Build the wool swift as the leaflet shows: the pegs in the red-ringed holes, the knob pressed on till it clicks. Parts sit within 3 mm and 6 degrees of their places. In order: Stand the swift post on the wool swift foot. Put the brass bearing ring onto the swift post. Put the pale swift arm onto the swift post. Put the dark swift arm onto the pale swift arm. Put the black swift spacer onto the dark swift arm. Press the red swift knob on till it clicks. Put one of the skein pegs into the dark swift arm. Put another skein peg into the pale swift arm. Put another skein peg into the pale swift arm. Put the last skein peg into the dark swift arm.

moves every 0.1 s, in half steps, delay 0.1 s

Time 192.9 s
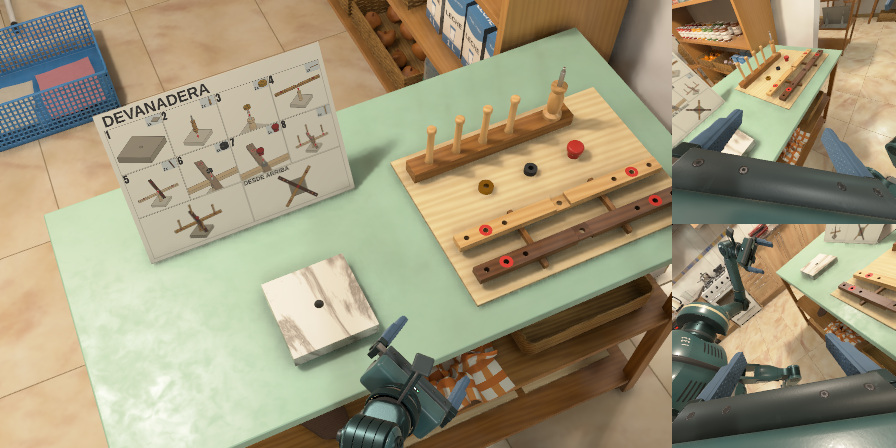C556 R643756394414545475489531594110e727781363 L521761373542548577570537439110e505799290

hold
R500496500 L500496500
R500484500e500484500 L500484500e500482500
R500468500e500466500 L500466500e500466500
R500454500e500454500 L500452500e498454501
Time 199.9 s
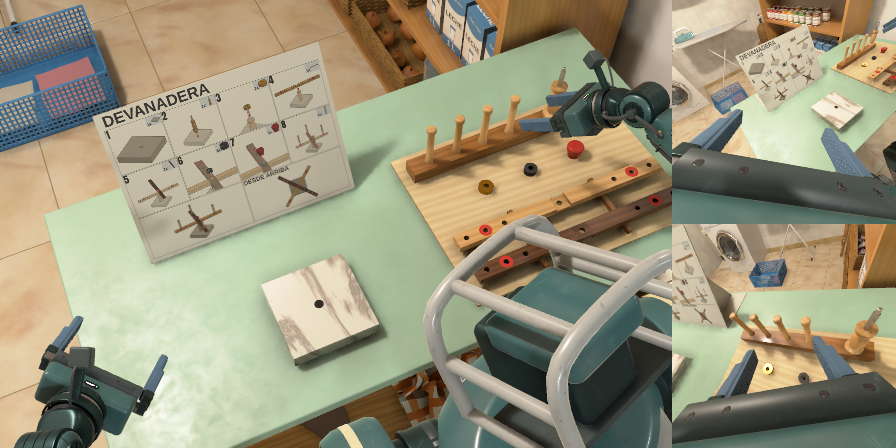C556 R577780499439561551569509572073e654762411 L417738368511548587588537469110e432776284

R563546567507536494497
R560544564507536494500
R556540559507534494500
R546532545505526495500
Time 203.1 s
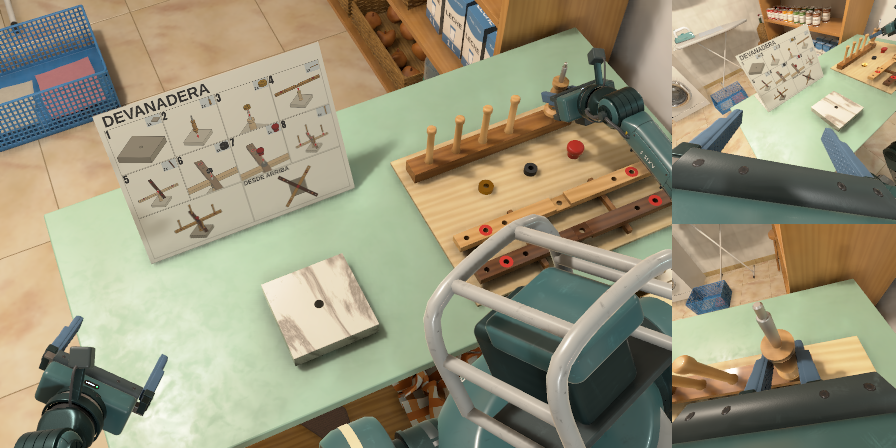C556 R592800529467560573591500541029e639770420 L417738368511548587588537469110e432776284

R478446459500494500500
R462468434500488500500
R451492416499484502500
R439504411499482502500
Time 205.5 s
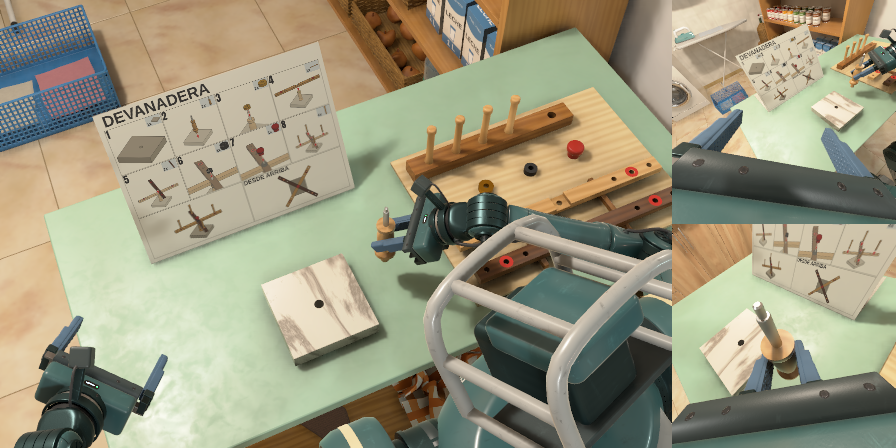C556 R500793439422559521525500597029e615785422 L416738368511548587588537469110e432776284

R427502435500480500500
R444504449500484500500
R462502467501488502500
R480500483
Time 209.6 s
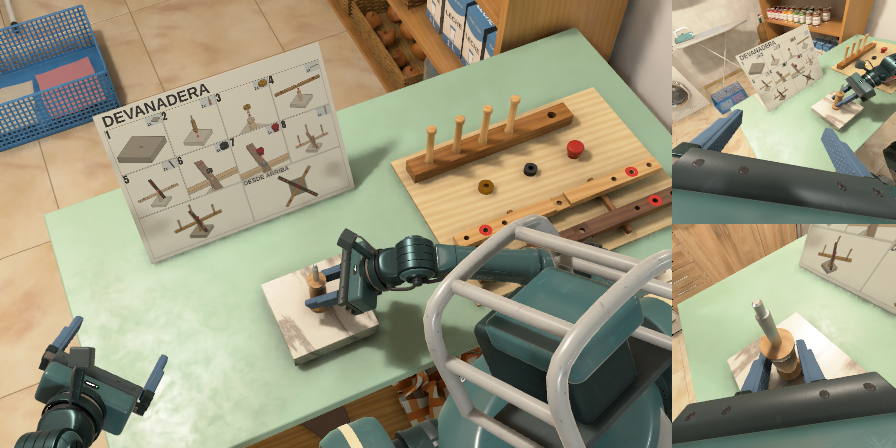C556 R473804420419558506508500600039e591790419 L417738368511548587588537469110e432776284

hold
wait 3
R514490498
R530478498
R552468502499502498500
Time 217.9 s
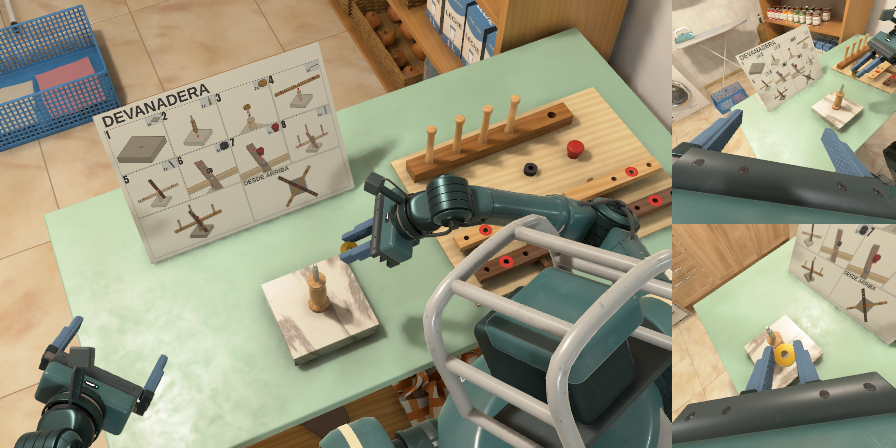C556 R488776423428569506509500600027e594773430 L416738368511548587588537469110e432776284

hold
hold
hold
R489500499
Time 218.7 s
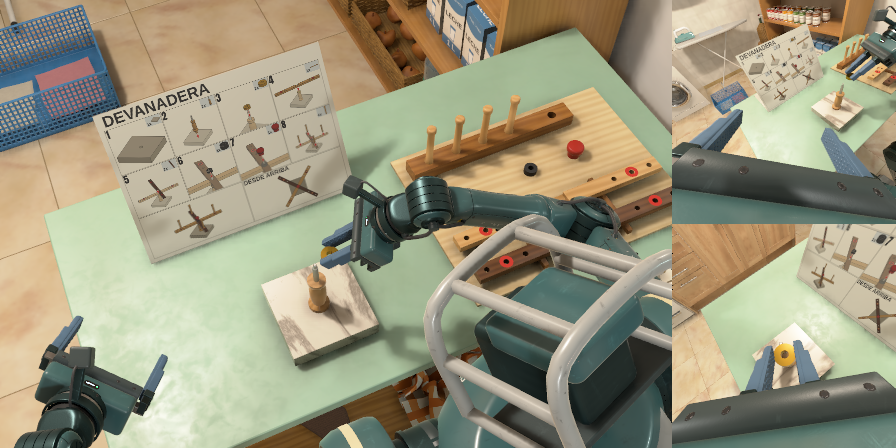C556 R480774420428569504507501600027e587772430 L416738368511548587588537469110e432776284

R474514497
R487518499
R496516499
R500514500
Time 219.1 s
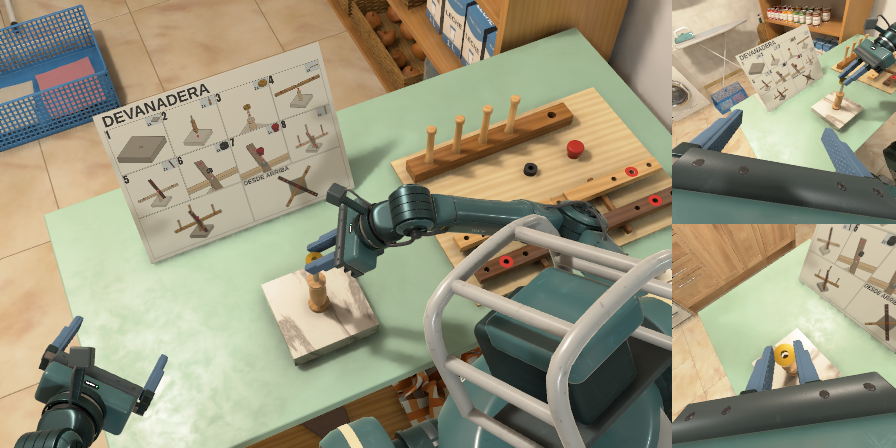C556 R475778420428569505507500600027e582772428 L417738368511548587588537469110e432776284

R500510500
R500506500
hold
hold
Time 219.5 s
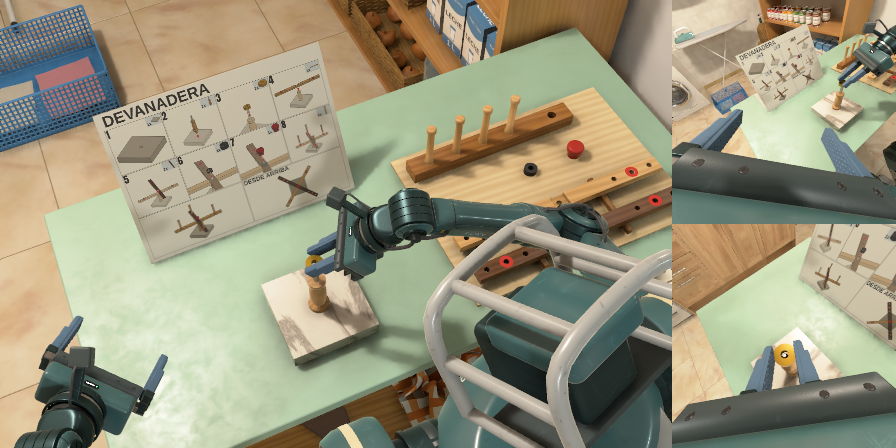C556 R474779420427569505507500600027e582773428 L416738368511548587588537469110e432776284

hold
R502502499
R502506499
R500510500498500499500
R500510500
R499510498
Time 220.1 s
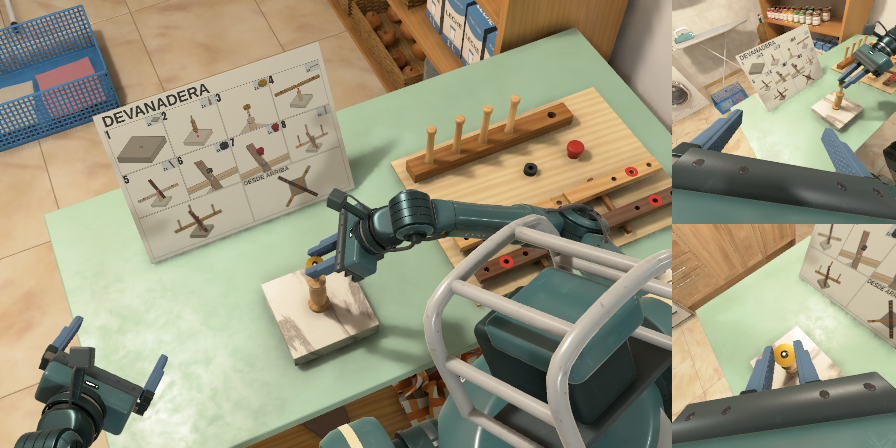C556 R475781420428569504507501600027e583774428 L417738368511548587588537469110e432776284

R500510500
R500510500
R500510500
R502510499
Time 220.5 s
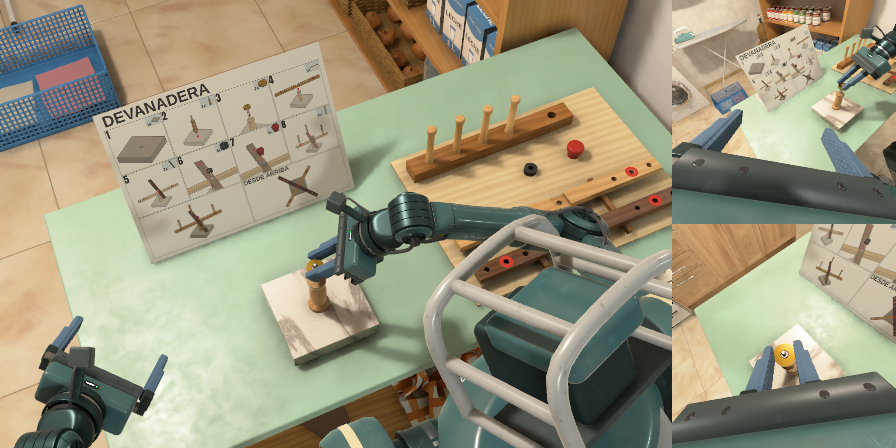C556 R475783419428569504507501600027e583775427 L417738368511548587588537469110e432776284

R502510499
R500510500
R500510500
R500510500
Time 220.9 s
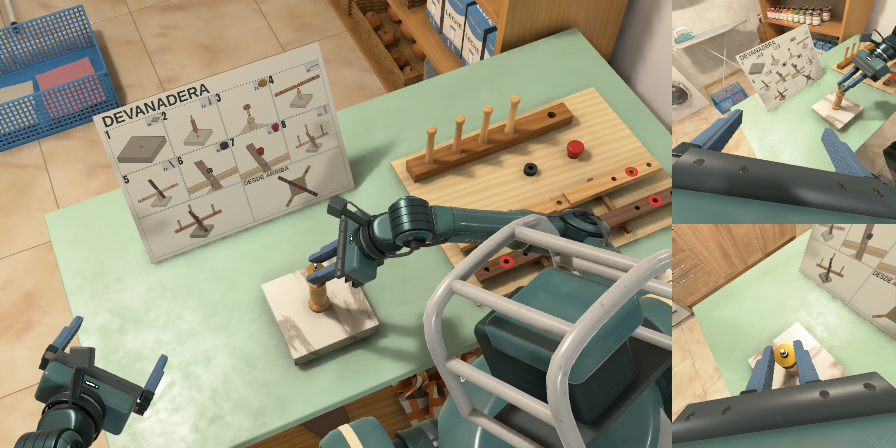C556 R475785419428569504507501600027e584776427 L417738368511548587588537469110e432776284

R500510500
R500510500
R500510500
R500508500
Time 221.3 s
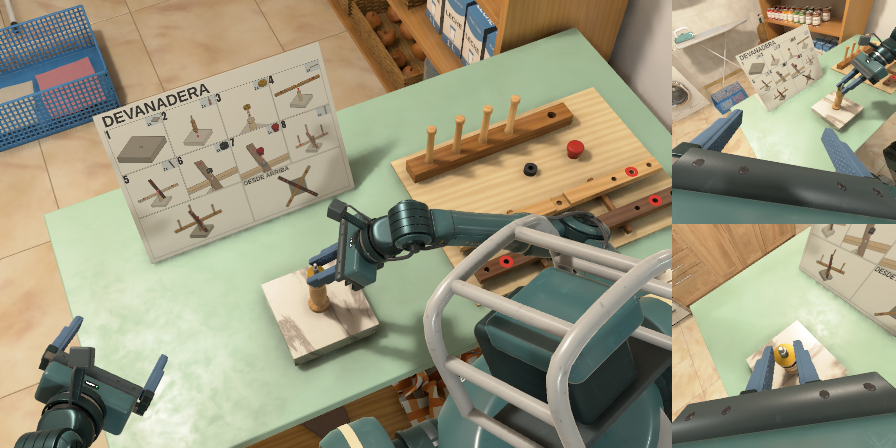C556 R475787419428569504507501600027e584777426 L416738368511548587588537469110e432776284

R500508500
R500510500
R502512499
R502508499
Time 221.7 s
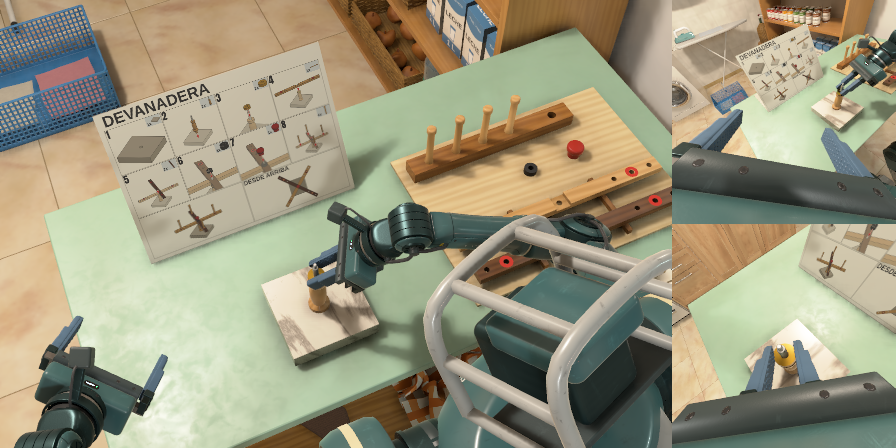C556 R475789419428569504507501600027e585778426 L417738368511548587588537469110e432776284

hold
R500502500
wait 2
R500502500500500500516
hold
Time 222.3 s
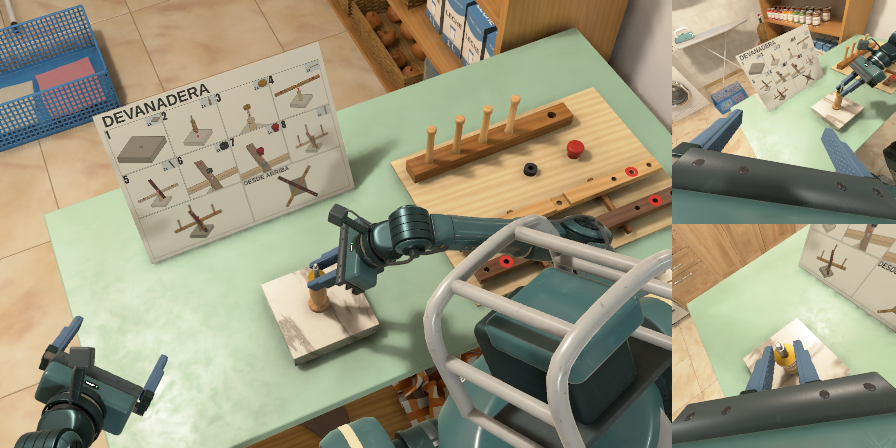C556 R475790419428569504507501600027e585779426 L417738368511548587588537469110e432776284

hold
hold
hold
hold
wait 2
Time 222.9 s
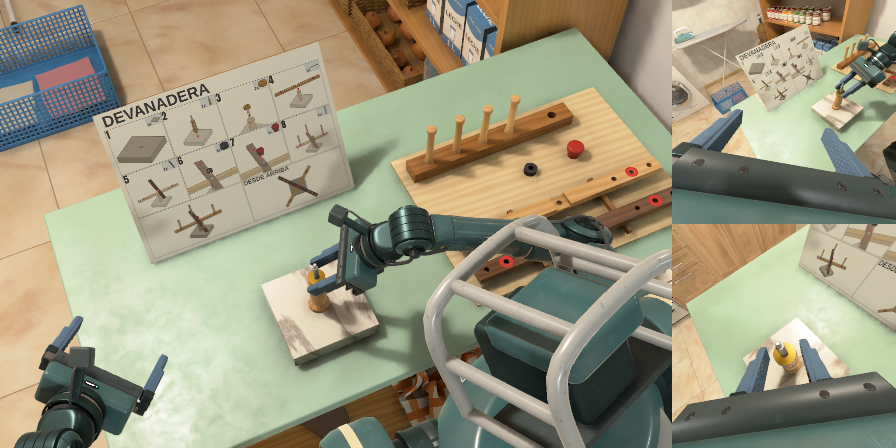C556 R475790419428569504507501600043e585779426 L417738368511548587588537469110e432776284

R506482498
R515464500
R535452507500498500500
R556452515500494500500
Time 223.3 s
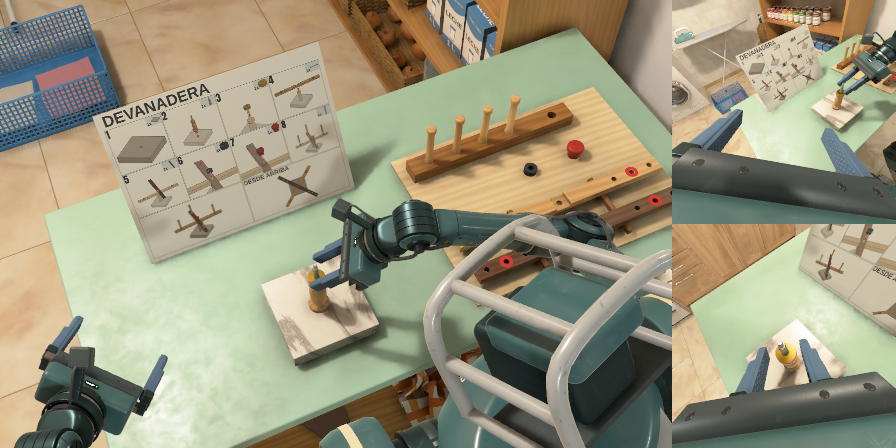C556 R477785419428569504507501600043e586777427 L416738368511548587588537469110e432776284

R575476529499492498500
R588504539499490498503
R593522542500490500500
R593524542500488500500
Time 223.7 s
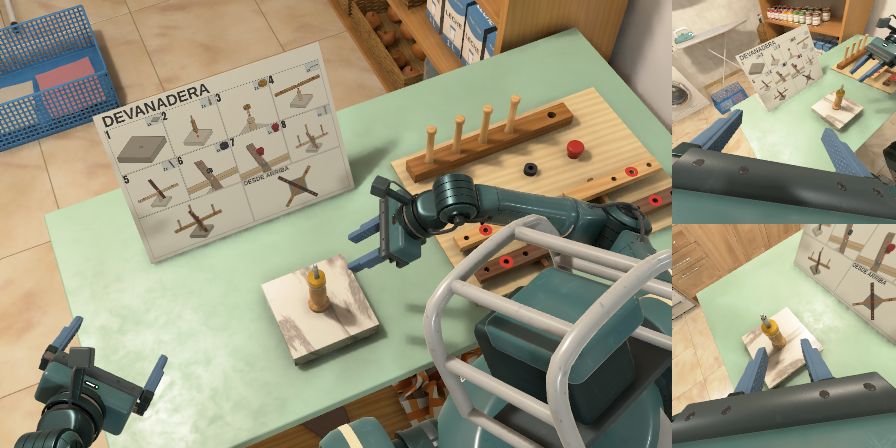C556 R494782426428569500501501600046e600775429 L416738368511548587588537469110e432776284

R593522542499488498500
R594522544499490498500
R596522543500490500500
R594522544500488500500
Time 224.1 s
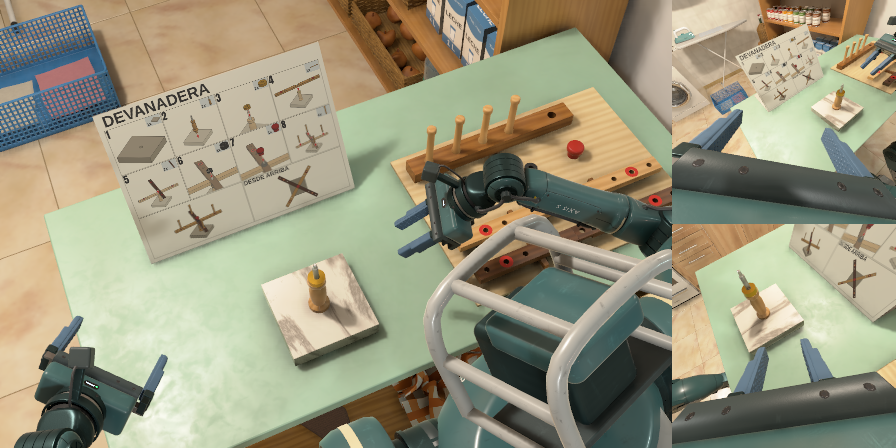C556 R514787436428570494493501600046e621775426 L416738368511548587588537469110e432776284

R594522544499488498500
R594522544501488498503
R593522542502490499500
R591522543500490500500
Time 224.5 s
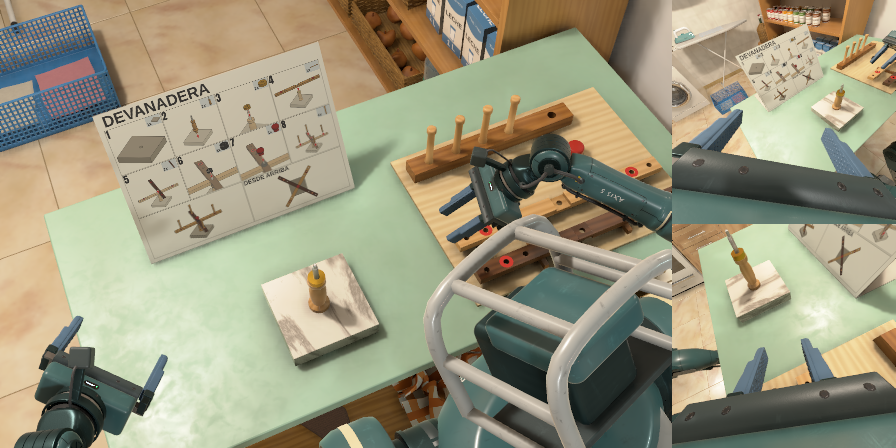C556 R535792446429570489484500599049e638772420 L417738368511548587588537469110e432776284

R591522543499488498500
R594522544499488498500
R594522544500490500500
R593520542502490499500
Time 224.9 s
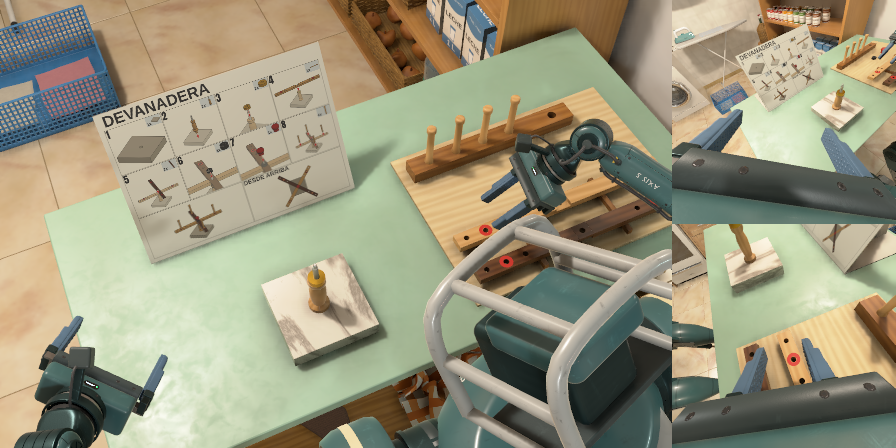C556 R555797456431570483476500597049e647769414 L416738368511548587588537469110e432776284

R593522542501488498500
R592522544499488498503
R592522544499490498500
R591520543501490498500
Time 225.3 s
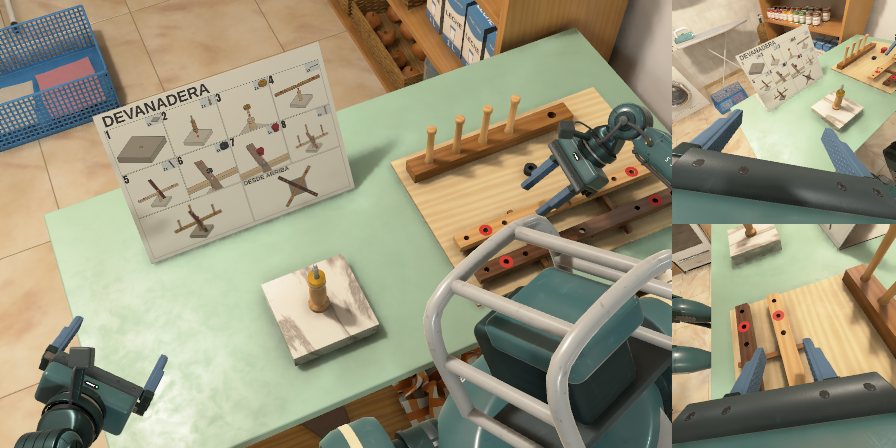C556 R575801465432570477468500595052e650767412 L416738368511548587588537469110e432776284

R591520541502490499500
R584520538502490499500
R565516531499492498500
R541512519499494498500
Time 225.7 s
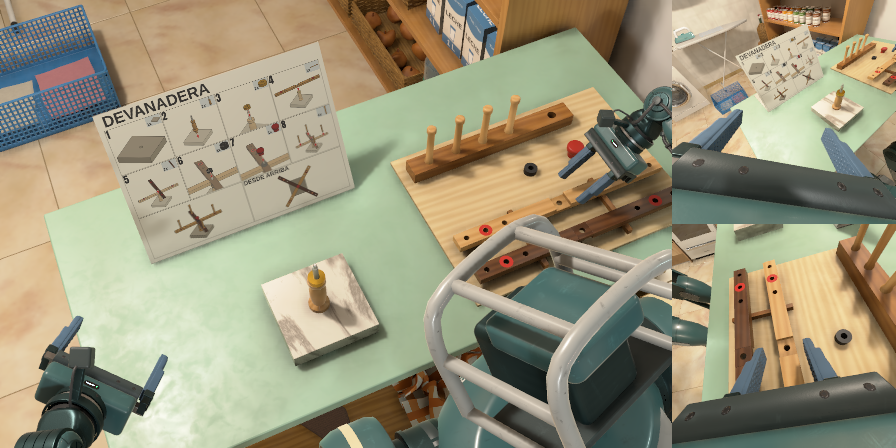C556 R595806474434570473461499592052e648766415 L417738368511548587588537469110e432776284

R522506510
hold
hold
hold
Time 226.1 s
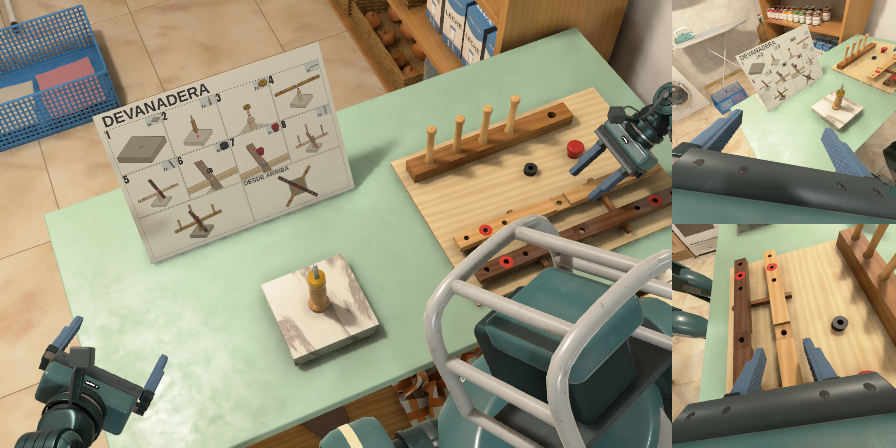C556 R598807476435571472460500592052e646766417 L417738368511548587588537469110e432776284

R493518498499500498497
R489536497501500498494
R486544496
R488540495
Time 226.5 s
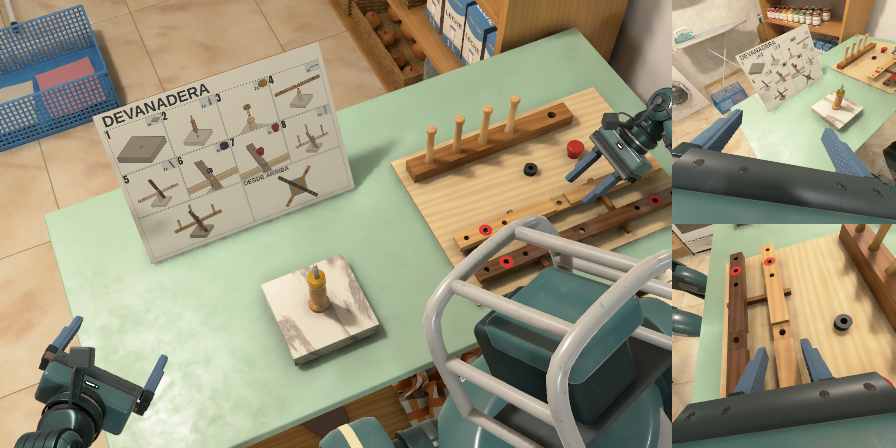C556 R597812475436572472460499591046e645767417 L416738368511548587588537469110e432776284

R491524498
hold
R500500500
R502500499500500500460
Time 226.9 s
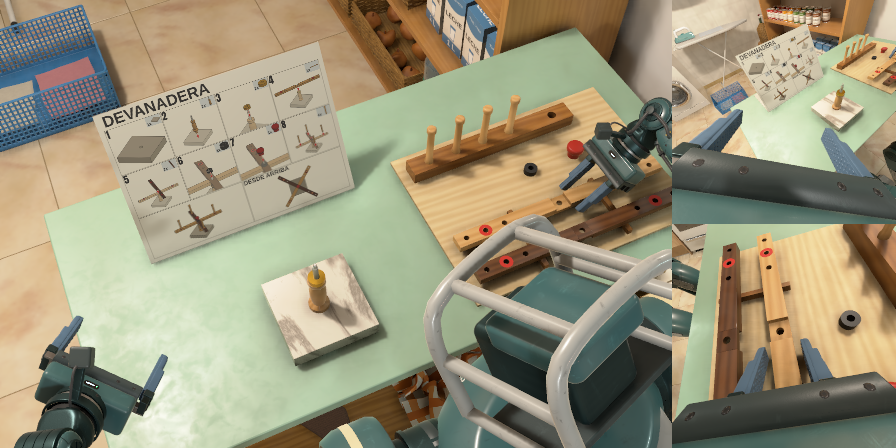C556 R595816475436572472460500591046e644769416 L416738368511548587588537469110e432776284

R500500500500500500460
R500500500500500500460
R500500500500500500467
R500500500
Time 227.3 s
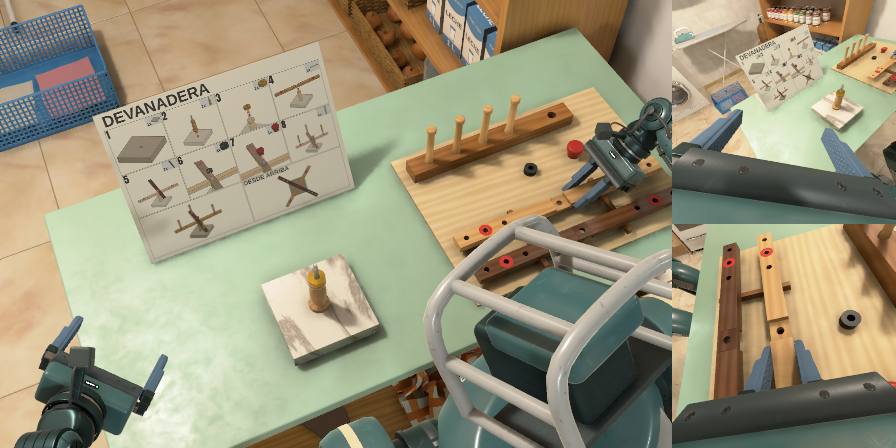C556 R595816475436572472460500591030e644769416 L417738368511548587588537469110e432776284

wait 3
R500492500
R500484500
R495468497500498500500
R485456492
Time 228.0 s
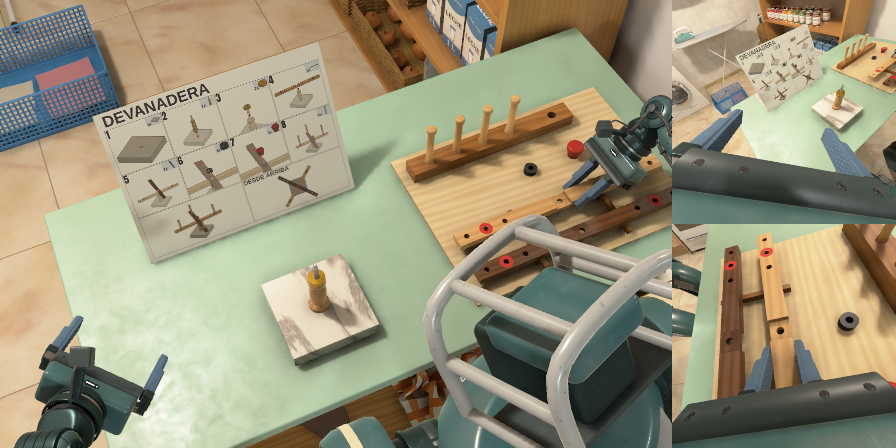C556 R595814475436572472460500591030e645769416 L417738368511548587588537469110e432776284

R457454479500492500500
R428458467499484502500
R409464459499480502500
R404468457498480501500
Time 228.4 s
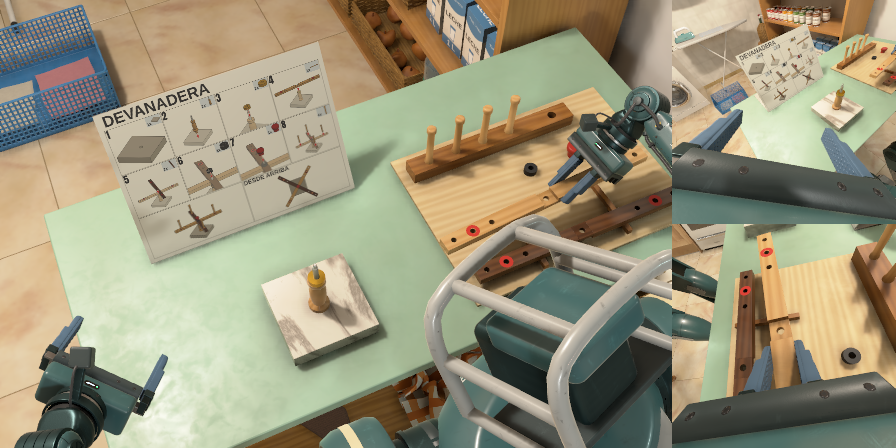C556 R584805469439572467452500588030e645767417 L417738368511548587588537469110e432776284

R404472455500480500500
R406472456501480502500
R406472456499480502500
R404470457498480501500
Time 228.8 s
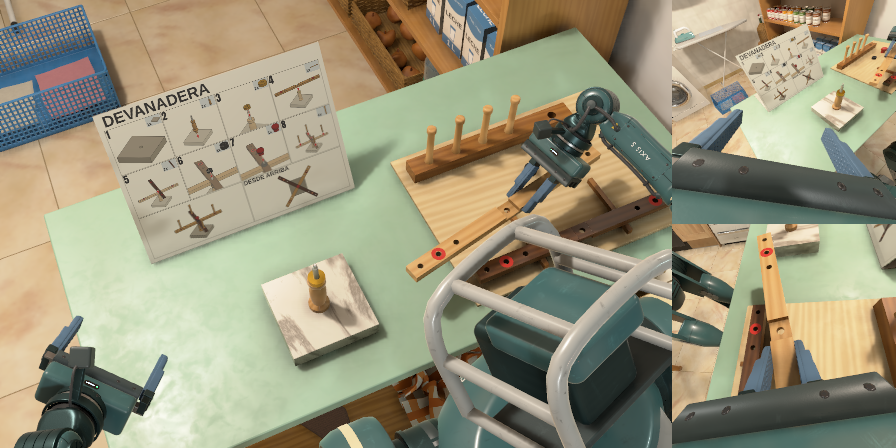C556 R564798460444572458440499580030e638769421 L417738368511548587588537469110e432776284

R404470455500480500500
R406472454501480502500
R406472456501480502500
R407472458500480500500
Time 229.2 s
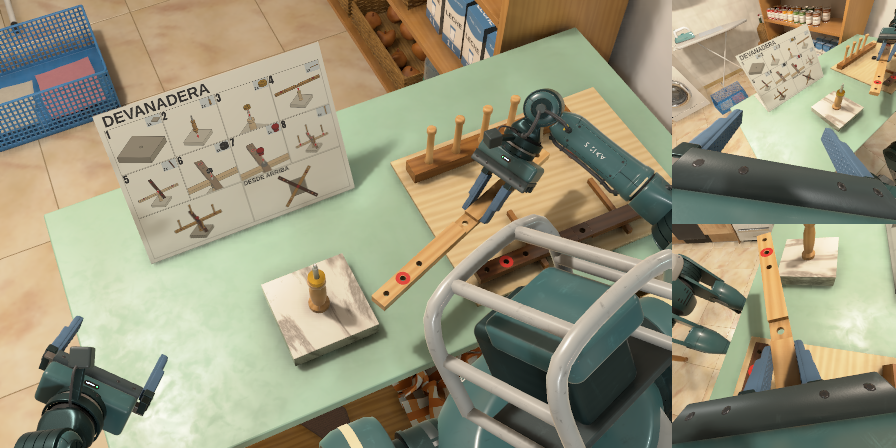C556 R543792449451572450428499569030e626770426 L417738368511548587588537469110e432776284

R407470458500480500500
R407470458498480501500
R406470456499480502500
R406472456501482502500
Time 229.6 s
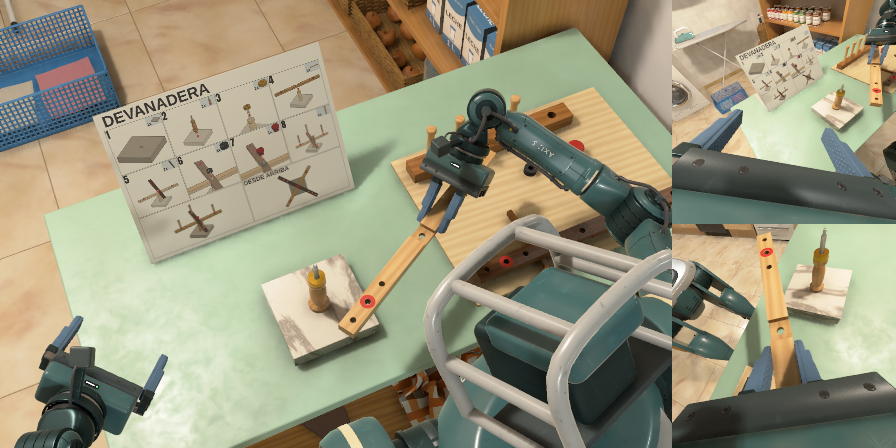C556 R522786440460571443418500557030e608769431 L417738368511548587588537469110e432776284

R407472458500482500500
R405470459500480500500
R409472459501482502500
R416472462501484502500
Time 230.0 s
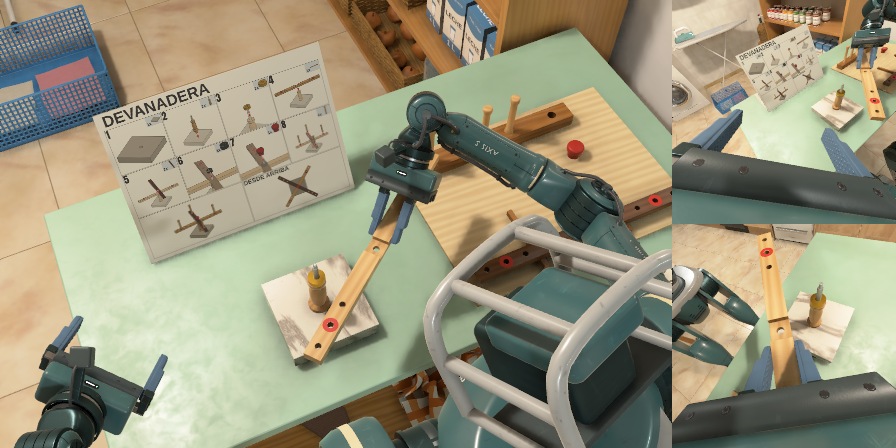C556 R502779430469572437410500544030e586764432 L416738368511548587588537469110e432776284

R435478471500486500500
R455486480500490500500
R476492490501496502500
hold
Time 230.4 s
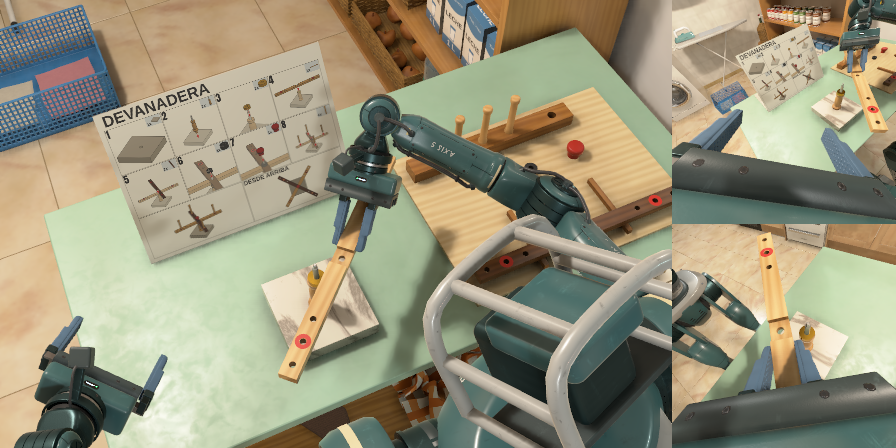C556 R489776424475572435407500536030e570757429 L416738368511548587588537469110e432776284

hold
hold
R488500501
R476500503
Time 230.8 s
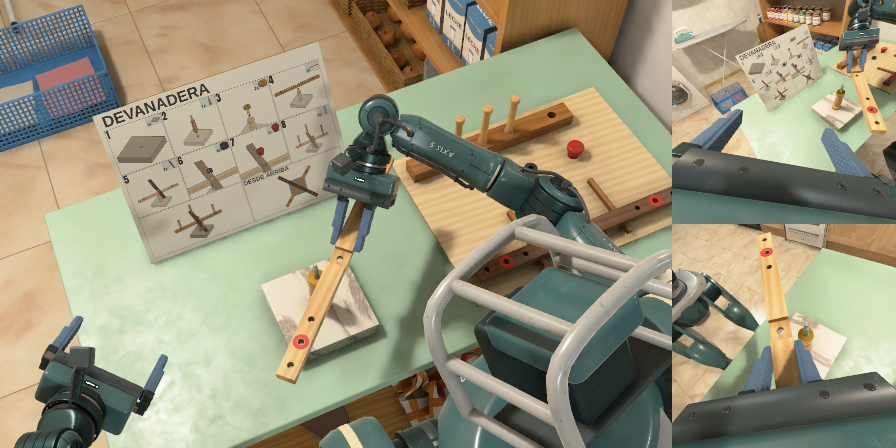C556 R489775424474572435407499536030e569757429 L417738368511548587588537469110e432776284

R464502504
R459504508
R464508506
R476514503
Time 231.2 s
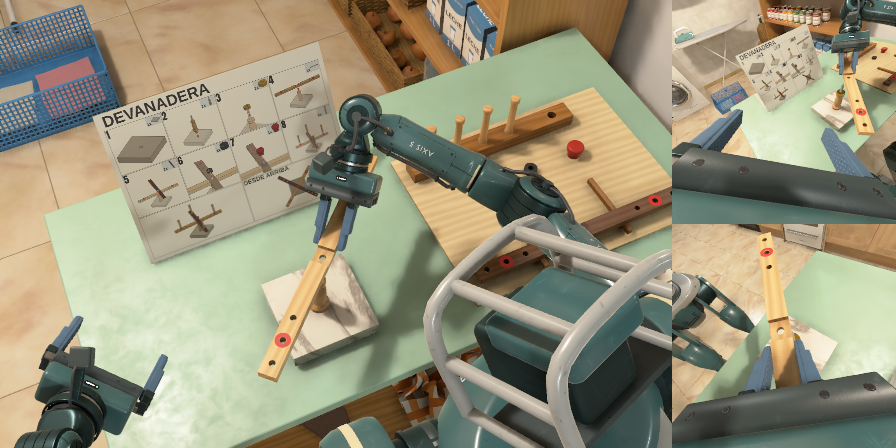C556 R481776425475572435407499536030e561753426 L416738368511548587588537469110e432776284

R488516503
R496516501
R500514500
R502512499
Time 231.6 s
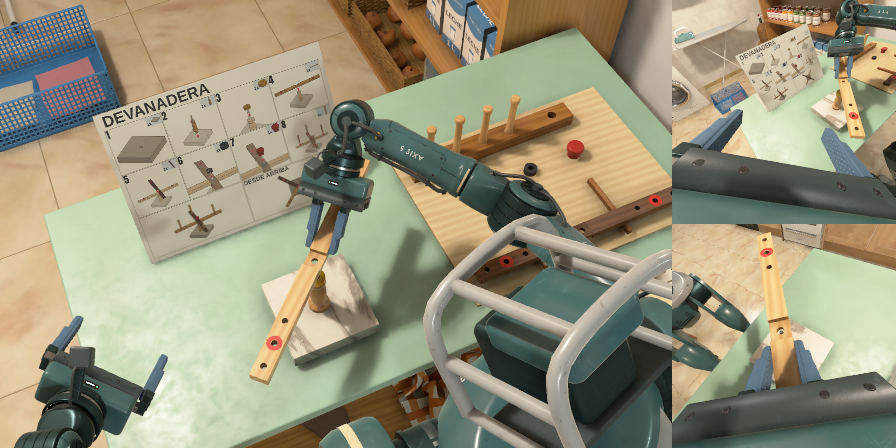C556 R479780425474572435407499536030e557752423 L417738368511548587588537469110e432776284

hold
hold
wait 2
R498500501
R498502501498500501500
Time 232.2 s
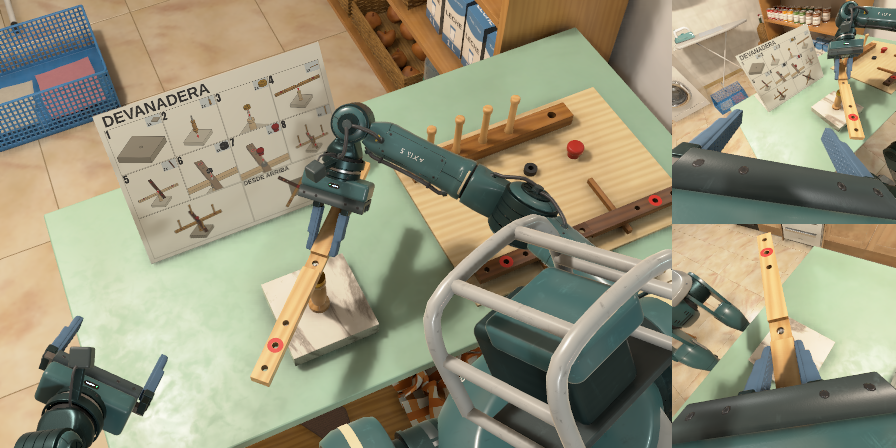C556 R479781425474572435407499536030e558753424 L416738368511548587588537469110e432776284

R499506498
R499510498
R500512500
R500510500
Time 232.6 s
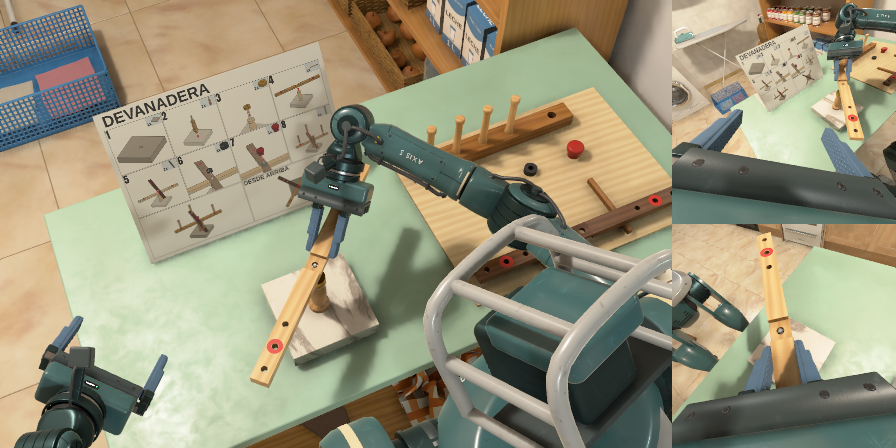C556 R479782425474571435407499536030e557753423 L417738368511548587588537469110e432776284

R500510500
R500510500
R500510500
R500510500
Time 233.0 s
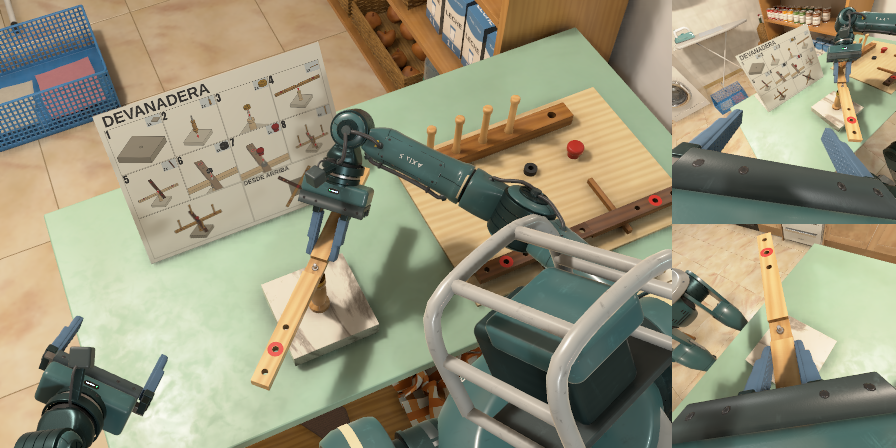C556 R479785425474571435407499536030e558754423 L417738368511548587588537469110e432776284

R500510500
R502512499
R502512499
R500510500
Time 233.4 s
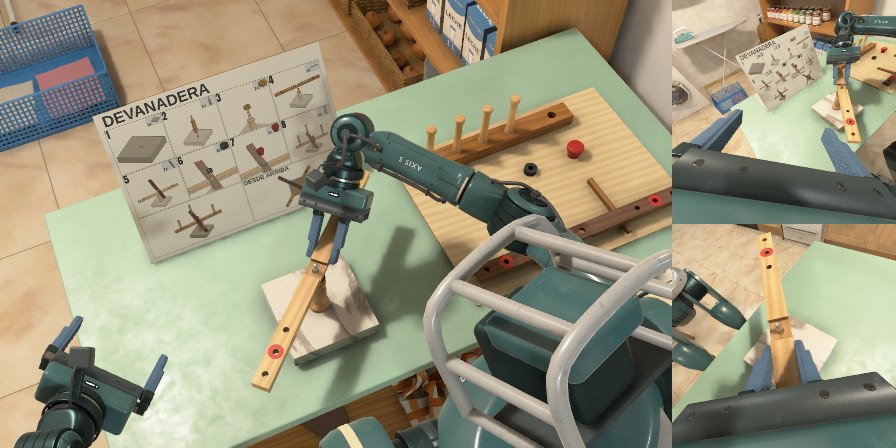C556 R479787425474571435407499536030e558756423 L416738368511548587588537469110e432776284

R500510500
R500508500
hold
R500500500
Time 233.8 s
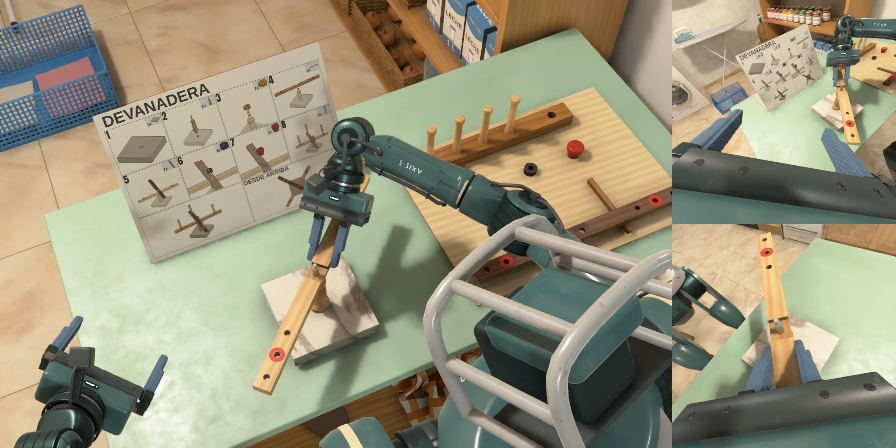C556 R479789425474571435407499536030e558757423 L417738368511548587588537469110e432776284

hold
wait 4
R500500500500500500513
hold
hold
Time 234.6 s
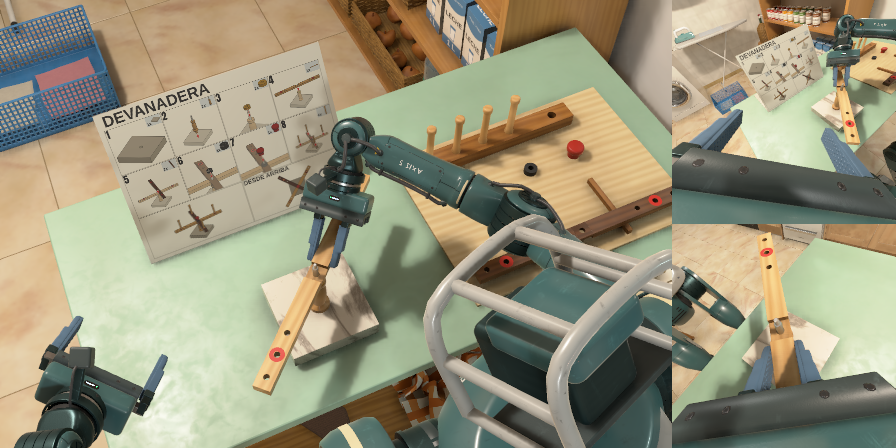C556 R479789425474571435407499536031e558757423 L417738368511548587588537469110e432776284

hold
hold
hold
R504482505
R508464512
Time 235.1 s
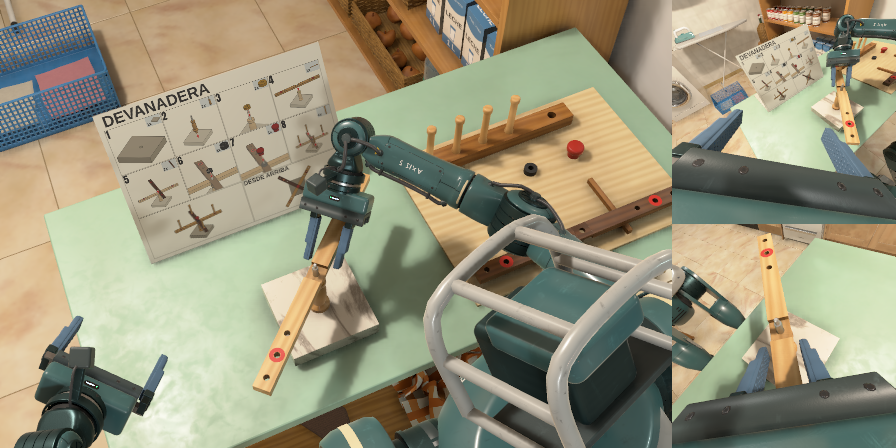C556 R479789425474571435407499536043e558757423 L417738368511548587588537469110e432776284

R524450520500504500500
R547448526500508500503
R572470527500512500500
R591498522500516500500
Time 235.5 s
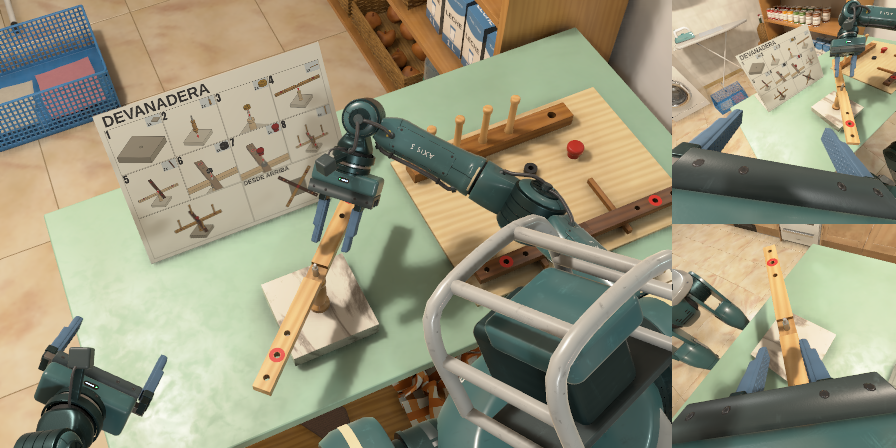C556 R484780429472571436408499539045e564754427 L416738368511548587588537469110e432776284

R602514521500518500500
R602516521500516500503
R599516519498516501500
R600516521498518501500
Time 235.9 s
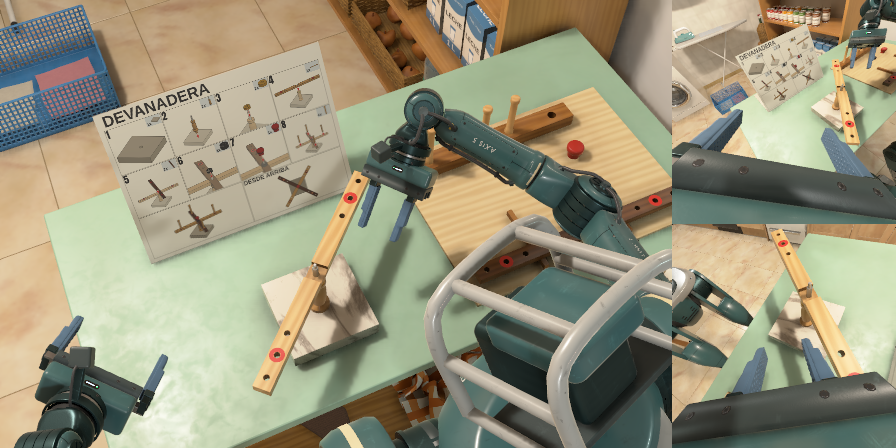C556 R505781434464572440413498550049e588763433 L417738368511548587588537469110e432776284

R600518521498518499500
R600518521499516498500
R600520521500516500500
R598520522500516500503
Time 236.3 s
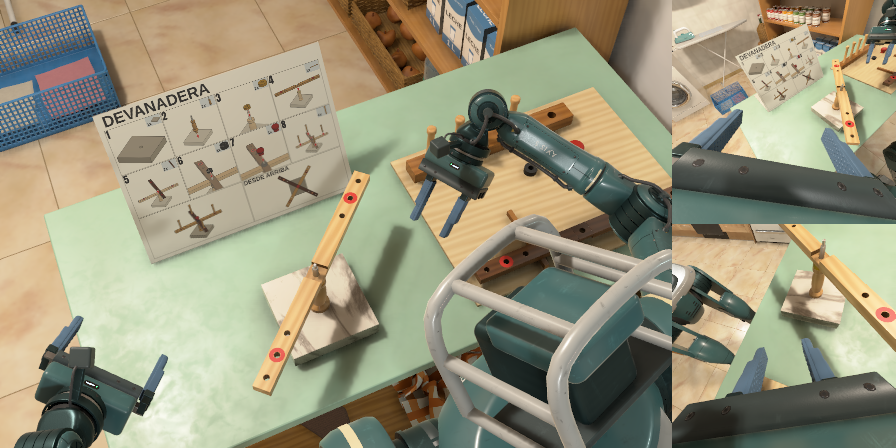C556 R527784440456572446421499562049e612768431 L416738368511548587588537469110e432776284

R598522522498518499500
R598524522498518499500
R598526522500516500500
R598526522500516500500
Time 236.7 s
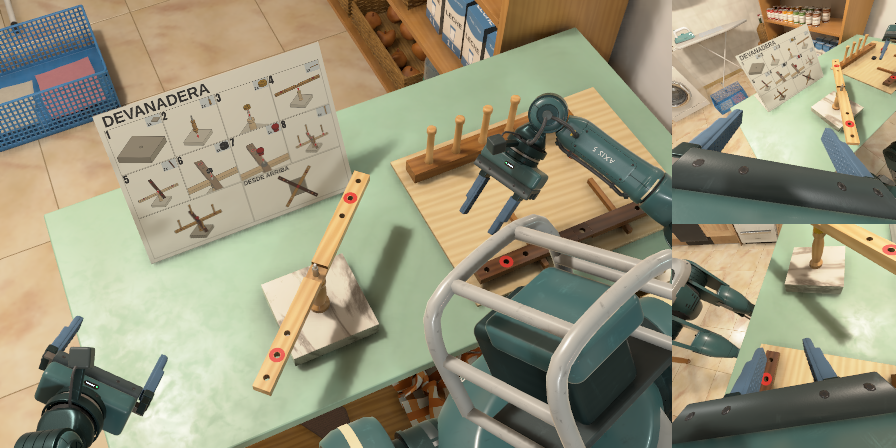C556 R548789445449571452430499572052e632769424 L416738368511548587588537469110e432776284

R598528522500516500500
R598530522500518500500
R596530522500518500500
R596530522500516500500
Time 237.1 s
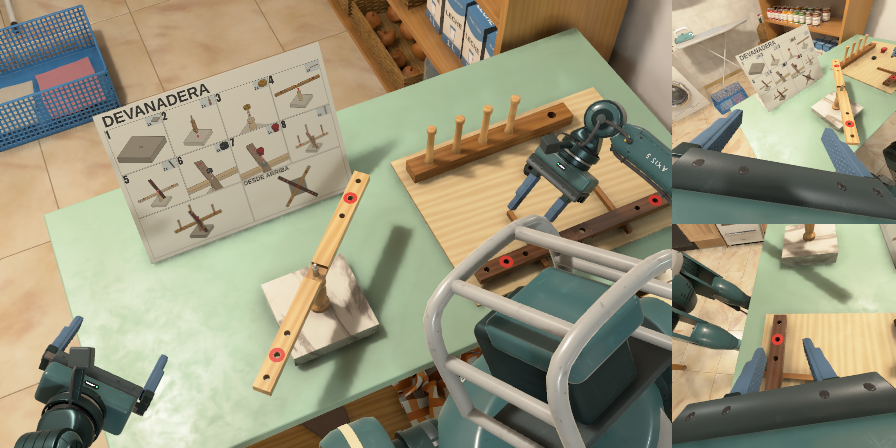C556 R569795450443571459440499580052e648766415 L416738368511548587588537469110e432776284

R596530522499516498500
R596532522499518498500
R593532521500516500500
R585528521500514500500
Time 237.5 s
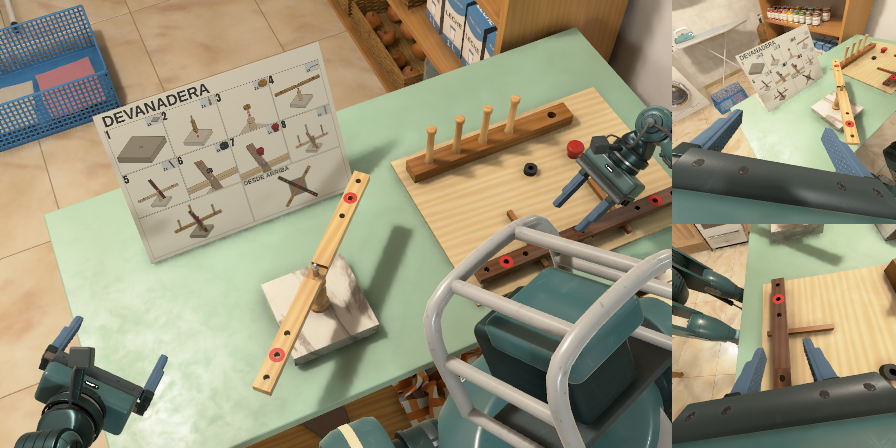C556 R590802455438571466451499587052e659761406 L417738368511548587588537469110e432776284

R567522516500512500500
R545516510499508498500
R524508505499504498500
hold
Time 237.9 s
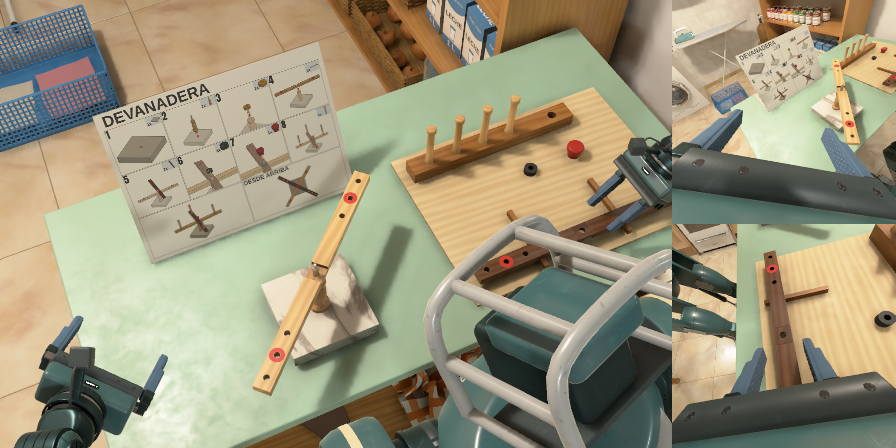C556 R605807459436571472459499591052e662758402 L417738368511548587588537469110e432776284

hold
hold
R493516498500500500497
R486534496500500500494
